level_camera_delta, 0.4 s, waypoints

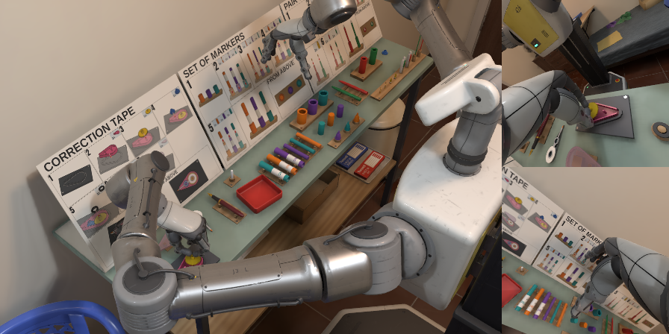R 85 821 1126, 0 100 0, -77 0 64, 104, tips 9 -10 133, 25 112 135, 7 113 135, -11 113 131. L -136 1084 757, 11 99 -2, -98 11 17, 0, tips 18 -42 123, 19 -60 125, 7 -48 73, -11 -45 65. Base. Camera 1123, 0 72 69, 100 0 0

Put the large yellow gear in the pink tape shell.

R500500500500500500500 L500510500t500496498i501504497m500500500r500500500 B500500500
